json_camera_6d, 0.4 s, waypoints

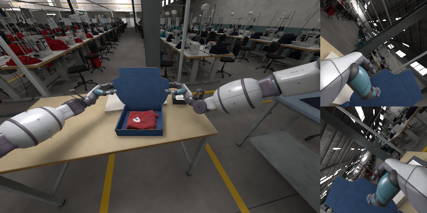R 55 -125 724, -97 -16 19, 25 -63 74, 50, tips 21 23 153, 30 93 154, 6 93 155. L -305 -120 722, 96 -17 21, 27 61 -75, 50, tips 21 -23 153, 30 -93 154, 6 -93 154. Base. Camera 575, 0 -77 -63
{"right": {"position": [0.055, -0.125, 0.724], "rotation": [-0.003, -0.760, -0.649, 0.248, -0.630, 0.736], "gripper": 0.050, "thumb": [0.021, 0.023, 0.153], "index": [0.030, 0.093, 0.154], "middle": [0.006, 0.093, 0.155]}, "left": {"position": [-0.305, -0.120, 0.722], "rotation": [-0.005, -0.776, -0.630, 0.270, 0.606, -0.748], "gripper": 0.050, "thumb": [0.021, -0.023, 0.153], "index": [0.030, -0.093, 0.154], "middle": [0.006, -0.093, 0.154]}, "base": [0.000, 0.000, 0.000]}

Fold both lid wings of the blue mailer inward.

{"right": {"position": [0.055, -0.125, 0.724], "rotation": [-0.003, -0.761, -0.649, 0.248, -0.630, 0.736], "gripper": 0.048, "thumb": [0.021, 0.025, 0.153], "index": [0.030, 0.092, 0.154], "middle": [0.006, 0.091, 0.154]}, "left": {"position": [-0.306, -0.120, 0.722], "rotation": [-0.004, -0.776, -0.630, 0.272, 0.605, -0.748], "gripper": 0.047, "thumb": [0.021, -0.026, 0.153], "index": [0.030, -0.092, 0.154], "middle": [0.006, -0.091, 0.154]}, "base": [0.000, 0.000, 0.000]}
